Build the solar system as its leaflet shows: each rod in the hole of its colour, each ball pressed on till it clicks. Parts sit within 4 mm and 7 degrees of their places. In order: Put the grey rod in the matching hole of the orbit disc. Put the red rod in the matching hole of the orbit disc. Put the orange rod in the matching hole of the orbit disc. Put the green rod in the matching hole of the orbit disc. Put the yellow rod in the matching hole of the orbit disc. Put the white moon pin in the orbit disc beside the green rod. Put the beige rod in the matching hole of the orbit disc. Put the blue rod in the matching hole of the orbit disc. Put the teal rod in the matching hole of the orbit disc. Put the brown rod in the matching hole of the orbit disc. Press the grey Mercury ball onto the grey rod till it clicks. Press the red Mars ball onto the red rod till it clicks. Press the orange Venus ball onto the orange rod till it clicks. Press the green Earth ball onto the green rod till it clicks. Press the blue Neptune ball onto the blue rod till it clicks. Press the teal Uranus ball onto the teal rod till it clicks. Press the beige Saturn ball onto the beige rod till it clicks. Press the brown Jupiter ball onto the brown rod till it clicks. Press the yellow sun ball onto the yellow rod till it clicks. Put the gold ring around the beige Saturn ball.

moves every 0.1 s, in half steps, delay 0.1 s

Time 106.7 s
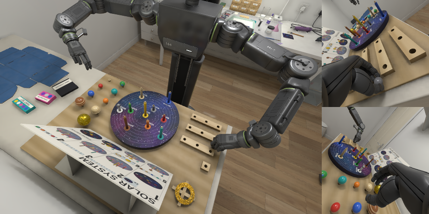C552 R418618400519595474555468423031t513518604i520560605m505561605r492534555l482533550e418582498 L572654319500600500597500477015t513474605i517446606m503447605r492467556l482467550e635586367

hold
L501496503
L501482503
L497464505
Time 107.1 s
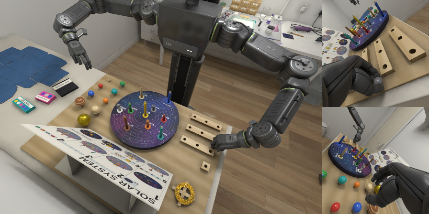C552 R418618400519595474555468423031t513518604i520560605m505561605r492534555l482533550e418582498 L572654319500600500597500477015t513474605i517446606m504447606r492467556l482467550e635586367

L475450518500496500500
L448446534500492500500
L419450552500486500500
L402456562502484501500
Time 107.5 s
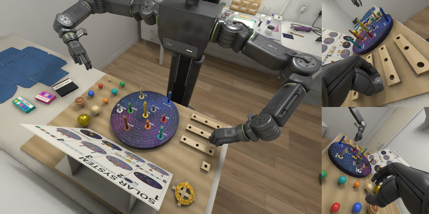C552 R419618400519595474556468423031t513518604i520560605m505561605r492534555l482533550e418582498 L567646322500600500598500480015t513474605i517446606m504447606r492467556l482467550e637584368

L394460569502484501500e484486483
L390460571501484503500e475484475
L390460571501482503500e465478473
L390460571501482503500
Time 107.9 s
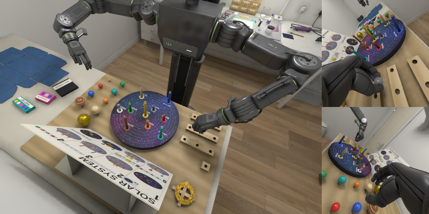C552 R418618400519595474555468423031t513518604i520560605m505561605r492534555l482533550e418582498 L548639333500600500600500490015t513474605i517446606m504447606r492467556l482467550e634582366

L390462571502482501500
L390462571500482500500
L392462572500482500500
L393460570501482503500
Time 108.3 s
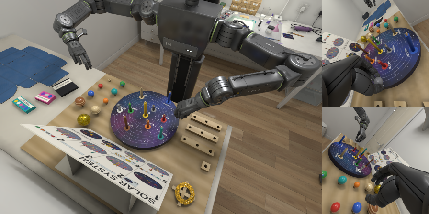C552 R418618400519595474556468423031t513518604i520560605m505561605r492534555l482533550e418583498 L528632346501600500600499501015t513474605i517446606m504447606r492467556l482467550e625578359

L393460570501482503500e402468458
L393466570501482503500e392468461
L399490567501484503500e386478467
L410518559501486503500
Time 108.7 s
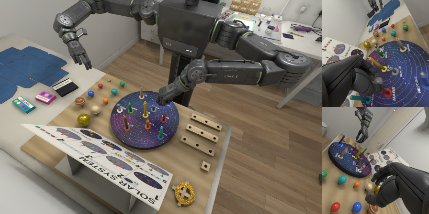C552 R418618400519595474556468423031t513518604i520560605m505561605r492534555l482533550e418583498 L509626358501600500599499512015t513474605i517446606m504447606r492467556l482467550e608573351

L441546539
L471556521499494502500
L494544508
hold
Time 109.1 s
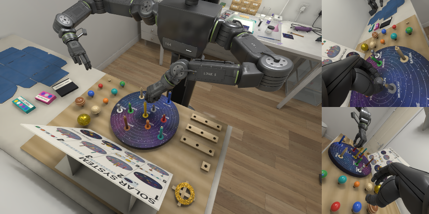C552 R418618400519595474555468423031t513518604i520560605m505561605r492534555l482533550e418582498 L499633364500600500599500517015t513474605i517446606m504447606r492467556l482467550e594574347

hold
hold
hold
hold
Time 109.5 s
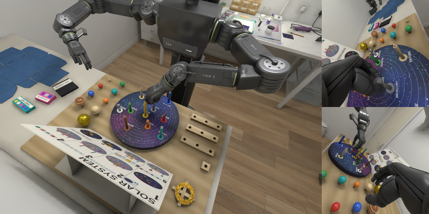C552 R418618400519595474555467423031t513518604i520560605m505561605r492534555l482533550e418582498 L499635364500600500598500517015t513474605i517446606m504447606r492467556l482467550e593576347

hold
L504500500
L505500498
hold
L504500500
hold
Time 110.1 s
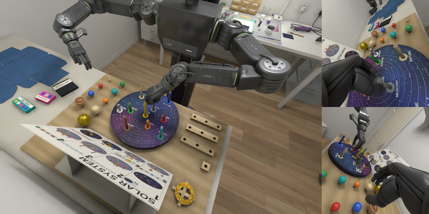C552 R418618400519595474555467423031t513518604i520560605m505561605r492534555l482533550e418582498 L499635364500600500598500518015t513474605i517446606m504447606r492467556l482467550e593576347

hold
L504506502
L503514504
L503516504
L504514502
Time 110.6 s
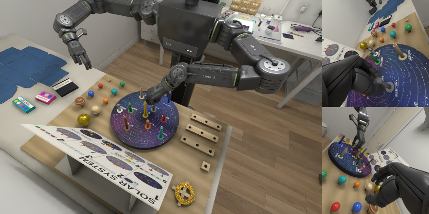C552 R418618400519595474555467423031t513518604i520560605m505561605r492534555l482533550e418582498 L499636364500600500598500518015t513474605i517446606m504447606r492467556l482467550e593577347

L504512502
L502512501
L502508501
hold
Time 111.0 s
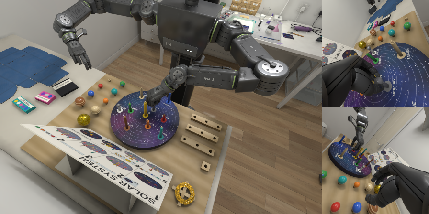C552 R418618400519595474555467423031t513518604i520560605m505561605r492534555l482533550e418582498 L499639364500600500598500518015t513474605i517446606m504447606r492467556l482467550e593579347

hold
Lt499499499i500503499m500503499
Lt500499500i500501500m500501500
Lt501500500i500499500m500499500
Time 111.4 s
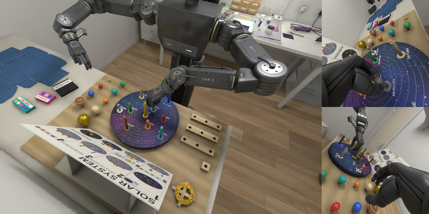C552 R418618400519595474555467423031t513518604i520560605m505561605r492534555l482533550e418582498 L499639364500600500598500518016t512475605i517446606m504447606r492467556l482467550e593579347

Lt501500500i500498500m500498500
Lt500501500i500497500m500497500
Lt500502500i499497500m500497500
Lt500503500i499496500m500496500
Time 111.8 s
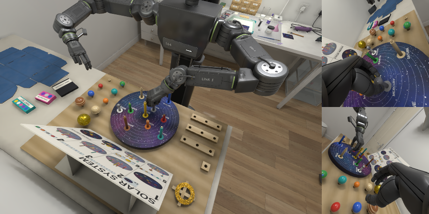C552 R418618400519595474555467423031t513518604i520560605m505561605r492534555l482533550e418582498 L499639364500600500598500518019t513476605i518444606m503445606r492467556l482467550e593579347

Li501498500m501499500
Li502500500
Li502501499
Lt500500499m501501499
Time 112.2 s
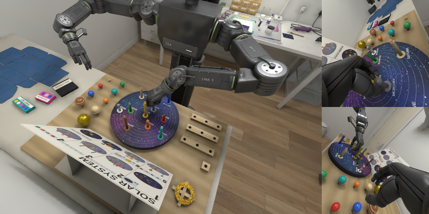C552 R418618400519595474555467423031t513518604i520560605m505561605r492534555l482533550e418582498 L499640364500600500598500518024t513479605i518441606m504442606r492467556l482467550e593579347

Li501501499
hold
hold
L502496501
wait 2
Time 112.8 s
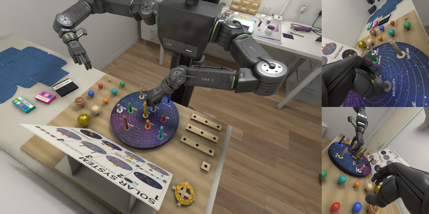C552 R418618400519595474555467423031t513518604i520560605m505561605r492534555l482533550e418582498 L499639364500600500598500518023t513479604i520443605m505444605r492467556l482467550e593579347

hold
L504500500t500498500i500501500m500502500
Lt500493500i500507500m500504500
Lt500491500i500509500
Lt500497500i500504500m500504500
Lt500497499m500502499
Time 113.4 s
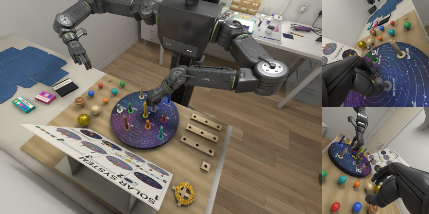C552 R418618400519595474555467423031t513518604i520560605m505561605r492534555l482533550e418582498 L499639364500600500598500518016t513475605i520448605m505446605r492467556l482467550e593579347

Lt501485495i499506498m500507497r500499498l501500498
L502500501t503474490i498511496m500511495r500500497
Lt503472488i498513495m499513494
Li498514494m499515493r500500498l500500498
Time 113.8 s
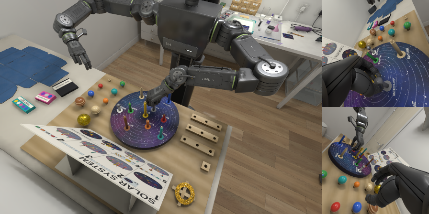C552 R418618400519595474555467423031t513518604i520560605m505561605r492534555l482533550e418582498 L499639364500600500598500518013t513473604i520449605m505447605r492466554l482467549e593579347

Lr500500498
Lt503474488i497513495r500500498l500500498
Li497512496r500500498l501500498
hold
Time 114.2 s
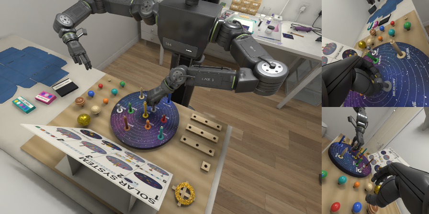C552 R418618400519595474555467423031t513518604i520560605m505561605r492534555l482533550e418582498 L499639364500600500598500518011t513472604i520450604m505447605r492467552l482467547e593579347

L504506502t502481492i498508497m500512495r500500498l500499498
L502512501t502482493r500500498l500500498
L502518501t502480492i498509496l500500498
L503522499t502477490i498510496m500513494r500499499l500499499
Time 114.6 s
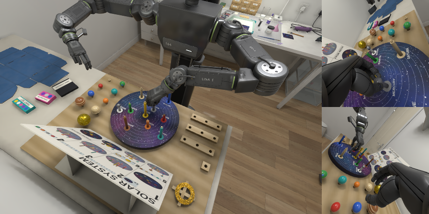C552 R418618400519595474555467423031t513518604i520560605m505561605r492534555l482533550e418582498 L499640364500600500598501518012t513473604i520450605m505447605r492467549l482466544e593579347

L504522500t503474489i498511496m499515494r500499499
Lt503473487i498512495m499514494
Lr500499499l500499499
hold
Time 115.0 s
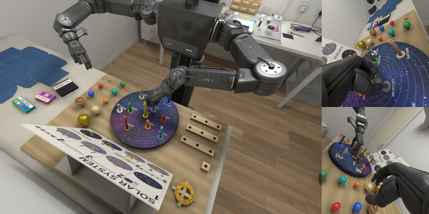C552 R418618400519595474555467423031t513518604i520560605m505561605r492534555l482533550e418583498 L499640365499600499598501517011t513472604i520451604m504447604r492466548l482465543e593580347

hold
L504508500
L504500500t503474488r499499500
L504500500
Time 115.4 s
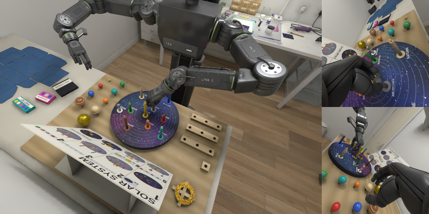C552 R418618400519595474555467423031t513518604i520560605m505561605r492534555l482533550e417583498 L499640364499600500598501517011t513472603i520451604m504447604r492465547l482464543e593580347

L504500500
hold
hold
hold
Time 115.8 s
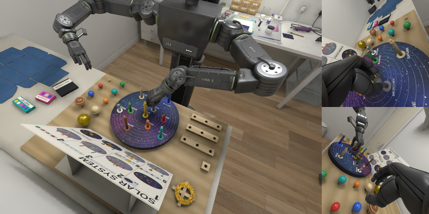C552 R418618400519595474555467423031t513518604i520560605m505561605r492534555l482533550e418583498 L499640364500600500598500518011t513472603i520451604m504447605r491464547l482464543e593580347

R504494502504506502500t500499500i500502500m500501500 Lt502480492i498509497m501511496
R508492502508514502500 Lt501493498i499503499m500504499
R512506504512524504500 Lt500501500i500499500m499500500
R515528506515530506500 L503498499t500501500m499499500
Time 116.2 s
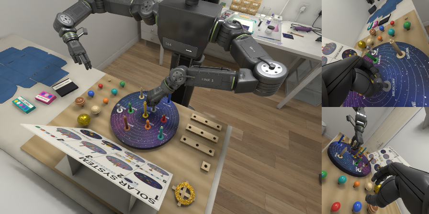C552 R418617400518595475553469421032t513517604i520562605m505562605r492534555l482533550e418582499 L499640364500600500598500518012t513472604i520450605m504446605r491464547l482464543e593580347

R517544507517536507500 L503478499t500501500i500498500m500498500e497478501
R517552507518538505500 L502450501t500501500i500498500m500497500
R517552507518538505500 L502416501t500506500i500494500m500494500r500500501l500501501
R517552507518538505500 L507394499t500512500i500488500m501489500r500501504l501502502
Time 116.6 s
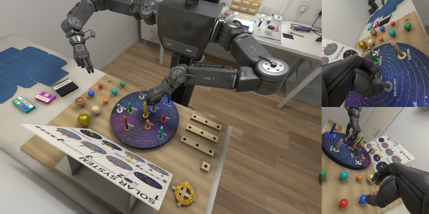C552 R420624401510598482537479409033t513517604i520562605m505562605r492534555l482533550e419579502 L499637364500600500598500518016t513475604i520448605m503444605r491464547l482464543e593577347

R518550505517536507500 L526390489501502503500t500516501i500483501m501485500r500501503l501502505
R518550505517536507500 L550402474502504505500t500518501i500481501m501483500r500501506l500501503
R518552505519536508500 L579436458502506510500t500519500i499483500m501482500
R516552504517536507500 L599468444500508513500i500487500m501489500l500500501
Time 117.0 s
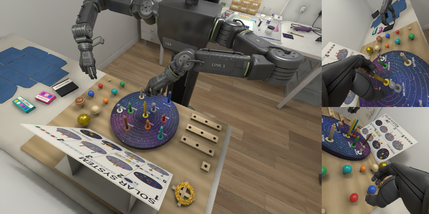C552 R423634402504600491516490402033t513517604i520562605m505562605r492534555l482533550e419579502 L503619362498600500599502517049t513491605i520430606m504428605r491466551l482467546e600568349

R512552502513530505500 L612494437499508515500r500500502l500500501
R508550502509522505500 L616504434499508515500i500497500
R505534503 L616508434499508515500l500500501
R504518502502504501500 L613508435497508514500l501500501
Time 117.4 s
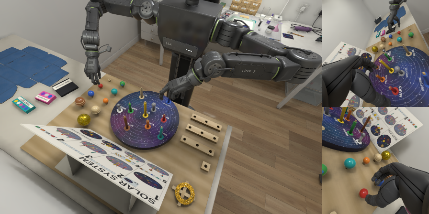C552 R425643403501600499497499400033t513517604i520562605m505562605r492534555l482533550e418583499 L520615352490599500599510512074t513504604i520418606m505417605r491466555l481467548e622573357

L613508435497508514500l501500501
L614508433498508512500l500500501
L614508433500508513500l500500501
L613508435500508513500l500500501
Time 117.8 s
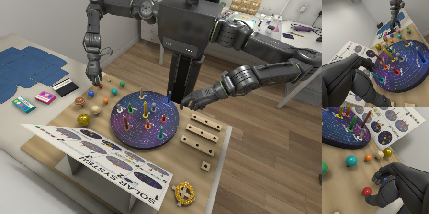C552 R425645403500600500496500400033t513517604i520562605m505562605r492534555l482533550e418584499 L539616340480598499598520507074t513504604i520418605m505417605r491466556l482467549e639579370

L613506435499508515500
L609506438497508514500
L593506447498506512500
L572504461498504508500
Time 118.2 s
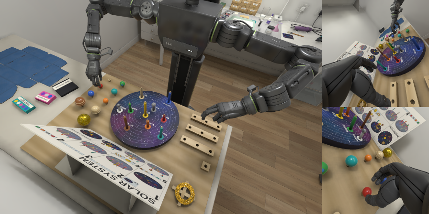C552 R425645403500600500496500400033t513517604i520562605m505562605r492534555l482533550e418584498 L559617329471596500596529502074t513504604i520418605m505417605r491466556l482467549e646581378

L543504478
L519500490499502502500
hold
hold
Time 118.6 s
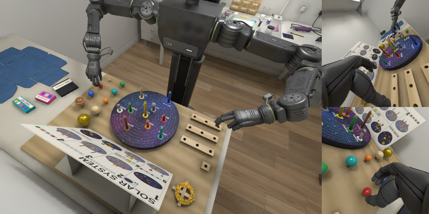C552 R425645403500600500496500400033t513517604i520562605m505562605r492534555l482533550e418584498 L568618323467595500595533500074t513504604i520418605m505417605r491466556l482467549e647581380

L501500503
R501502503
R498512504
R498524504
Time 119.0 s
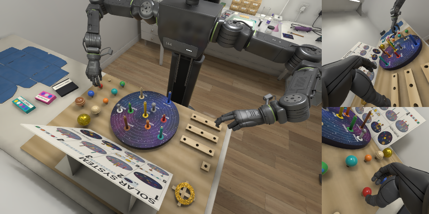C552 R425645403500600500496500400033t513517604i520562605m505562605r492534555l482533550e418584498 L568618323467595500595533499074t513504604i520418605m505417605r491466556l482467549e647581380

R498530504
R501528503
R501518503
hold
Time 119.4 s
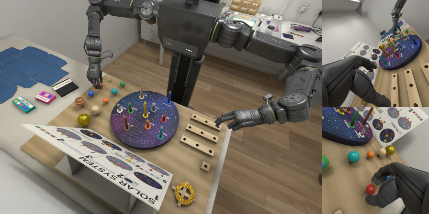C552 R425650403500600500496500400033t513517604i520562605m505562605r492534555l482533550e418585498 L568618323467595500595533500074t513504604i520418605m505417605r491466556l482467549e647581380

hold
hold
Rt501505500i498497500m498496500
Rt501507501m498497501
Rm498497501
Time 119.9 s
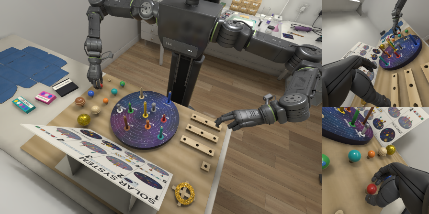C552 R425651403500600500496500400029t513519604i519561605m504560605r492534555l482533550e418586498 L568618323467595500595533499074t513504604i520418605m505417605r491466556l482467549e647581380

Rt500506500i500497500m500496500
Rm500496500
Ri500497500m500495499
Rt500505499i500497500m500495499
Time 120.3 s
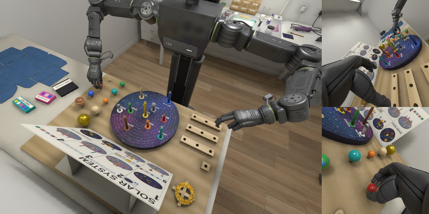C552 R425651403500600500496500400020t513524605i518558605m503556606r492534555l482533550e418586498 L568618323467595500595533499074t513504604i520418605m505417605r491466556l482467549e647581380

Rt500507499m500495499
Rt500508498i500497500
Ri499497500m501494498
Rt499507498
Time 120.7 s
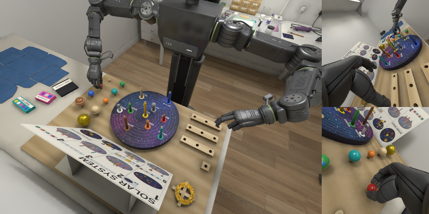C552 R425651403500600500496500400018t514525605i518556605m503555606r492534555l482533550e418586498 L568618323467595500595533499074t513504604i520418605m505417605r491466556l482467549e647581380

Rt499508498i499497500
hold
R499498502
R499484502
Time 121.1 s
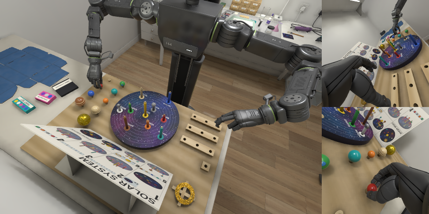C552 R425651403500600500496500400018t513525605i517556606m504555606r492534555l482533550e418586498 L568618323467595500595533499074t513504604i520418605m505417605r491466556l482467549e647581380

R499464502
R503434499
R511412497
R534410482500496500500
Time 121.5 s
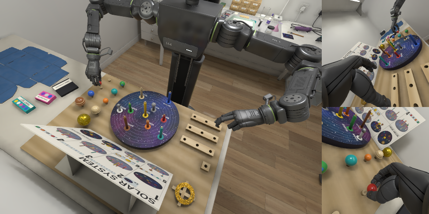C552 R425644403500600500496500400018t513525605i517556606m504555606r492534555l482533550e418584499 L568618323467595500595533499074t513504604i520418605m505417605r491466556l482467549e647581380

R562420463500492500500
R589442447500488500500
R602460438500486500500
R607472434500486500500
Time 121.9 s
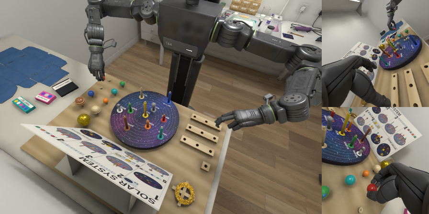C552 R436631396500600500500500400018t513525605i517556606m504555606r492534555l482533550e416587494 L568618323467595500595533500074t513504604i520418605m505417605r491466556l482467549e647581380

R609476433500486500500e492562376
R611476434498486499500e500542371
R611474434498486499500e502510370
R610474436498486499500e507486370
